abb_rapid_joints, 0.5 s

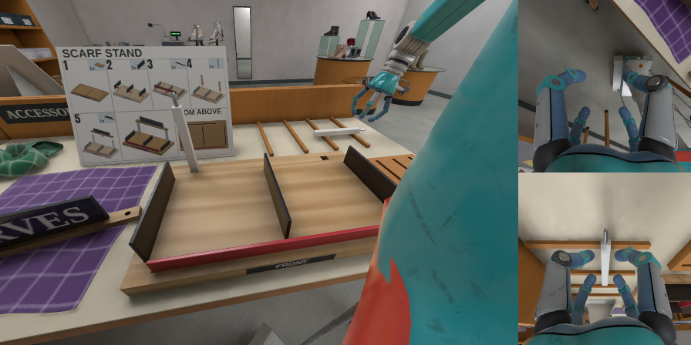R joints 42 99 -99 58 -17 59 19, 261 -735 77, 20 26 -94, -14 96 23, 43, tips 0 -28 123, 28 0 123, 0 28 123, -27 0 123. L joints 53 74 -38 121 -88 101 11, 382 329 232, 0 0 -100, 70 -71 0, 70, tips 0 42 123, 42 0 123, 0 -42 123, -42 0 123. Torso joints 478. Base. Head -48 38. Camera 134 -64 284, 53 -59 -62, -74 -67 0
T_ROB_R: MoveAbsJ [41.7,99.5,-99.0,58.0,-17.1,58.7,19.0], vmax, fine, tool0;
T_ROB_R: g_MoveTo 42.7;
T_ROB_R: Set_thumb [0.0,-28.2,122.9];
T_ROB_R: Set_index [28.0,0.0,123.3];
T_ROB_R: Set_middle [0.0,27.9,123.0];
T_ROB_R: Set_ring [-27.4,0.0,123.5];
T_ROB_L: MoveAbsJ [53.3,74.3,-38.5,120.8,-87.8,101.3,11.2], vmax, fine, tool0;
T_ROB_L: g_MoveTo 70.1;
T_ROB_L: Set_thumb [0.0,41.6,123.4];
T_ROB_L: Set_index [41.9,0.0,122.7];
T_ROB_L: Set_middle [0.0,-41.9,122.8];
T_ROB_L: Set_ring [-42.0,0.0,123.0];
Set_torso [478.4];
Set_base [0.0,0.0,0.0];
Set_head [-48.0,38.1];

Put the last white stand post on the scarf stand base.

T_ROB_R: MoveAbsJ [42.8,95.8,-98.7,64.4,-20.3,49.3,24.9], vmax, fine, tool0;
T_ROB_R: Set_thumb [0.0,-28.7,123.0];
T_ROB_R: Set_index [27.9,0.0,122.9];
T_ROB_R: Set_middle [0.0,27.8,123.1];
T_ROB_R: Set_ring [-27.3,0.0,123.0];
T_ROB_L: MoveAbsJ [53.4,74.2,-38.5,120.8,-87.8,101.3,11.3], vmax, fine, tool0;
T_ROB_L: g_MoveTo 69.9;
T_ROB_L: Set_thumb [0.0,41.4,123.3];
T_ROB_L: Set_index [42.2,0.0,122.7];
T_ROB_L: Set_middle [0.0,-41.9,122.9];
T_ROB_L: Set_ring [-42.6,0.0,123.0];
